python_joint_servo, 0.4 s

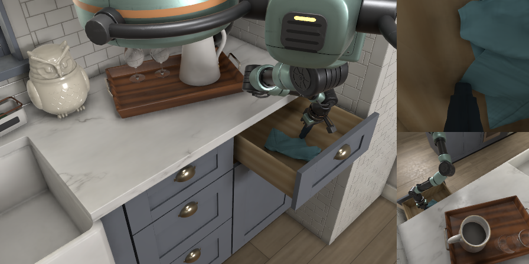R joints -51 61 117 90 -37 -72 -108, 478 45 743, 22 25 -94, -75 66 0, 0. Torso joints 644. Camera -714 -56 1695, 71 33 -63, 39 -92 -4
arm.servo_j([-0.897, 1.057, 2.037, 1.573, -0.654, -1.260, -1.886])
arm.gripper.move(0.000)
torso.move(0.644)

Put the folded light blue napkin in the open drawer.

arm.servo_j([-0.873, 1.041, 2.026, 1.515, -0.621, -1.278, -1.949])
